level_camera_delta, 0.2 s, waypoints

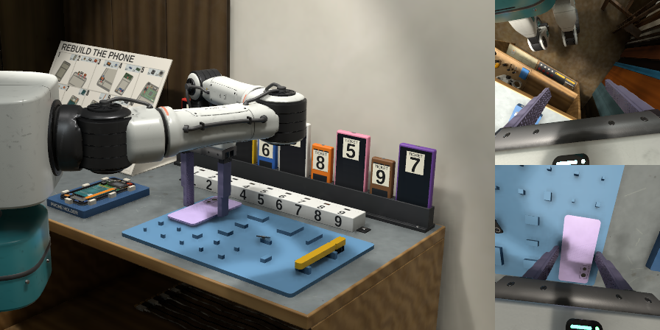R -81 613 1622, 0 100 0, -78 0 62, 85. L -620 459 1490, 0 100 0, -100 0 -3, 128. Camera 639, 0 31 95, 100 -1 0

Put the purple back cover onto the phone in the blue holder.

R500500500500500500460 L500500500
